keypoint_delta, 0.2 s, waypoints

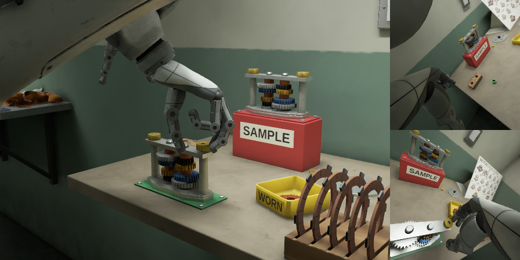R 1 189 716, 1 100 0, 99 -1 10, 40, tips 14 23 134, 26 81 136, 7 79 135, -11 44 71. L -165 114 1059, 0 100 0, -92 0 -39, 104, tips 9 10 133, 25 -112 135, 6 -113 135, -11 -113 131. Camera 303, 0 23 97, 100 1 0

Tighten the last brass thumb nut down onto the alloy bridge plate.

R469500506503499500494500499t500501500i499496500r500500500 L500500499501499500501499500
